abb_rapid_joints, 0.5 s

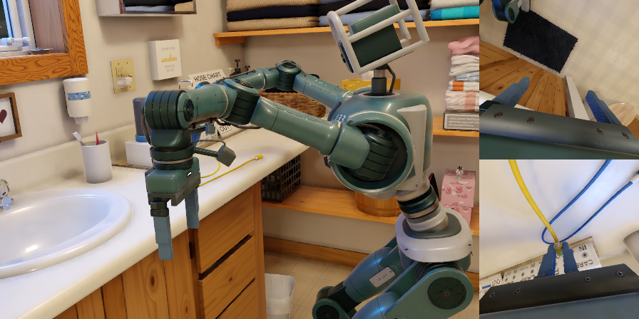R joints 116 24 -115 77 86 -78 84, 624 -190 81, 43 -28 -86, 54 84 -1, 14. L joints 114 6 86 81 67 95 91, 355 580 123, 0 0 -100, 0 100 0, 110. Torso joints 255. Base. Camera 66 1242 442, 25 -93 -26, -97 -25 -5
T_ROB_R: MoveAbsJ [115.9,23.5,-115.2,76.8,85.7,-78.2,83.8], vmax, fine, tool0;
T_ROB_R: g_MoveTo 14.4;
T_ROB_L: MoveAbsJ [114.1,6.1,86.0,80.7,66.6,94.9,91.3], vmax, fine, tool0;
T_ROB_L: g_MoveTo 110.0;
Set_torso [255.1];
Set_base [0.0,0.0,0.0];

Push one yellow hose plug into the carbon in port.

T_ROB_R: MoveAbsJ [108.7,19.1,-113.5,61.2,87.3,-66.3,59.2], vmax, fine, tool0;
T_ROB_R: g_MoveTo 0.0;
Set_base [-0.1,-0.1,0.0];
